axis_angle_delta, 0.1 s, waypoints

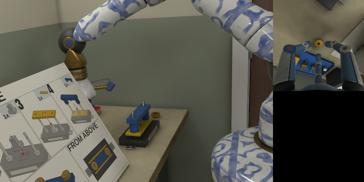R 599 -30 54, -1 1 -100, 0 100 1, 41, tips 0 -29 147, 25 15 147, -25 14 146. Base. Camera 153 714 408, 33 -90 -29, -94 -33 -7

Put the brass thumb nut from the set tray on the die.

position: 0.1 0.1 -0.4; rotation: -0.05 -0.28 0.96 3.0; gripper: 4.2; thumb: 0.0 0.0 0.1; index: 0.0 0.0 0.0; middle: 0.0 0.0 0.1
base: -0.1 0.0 0.0
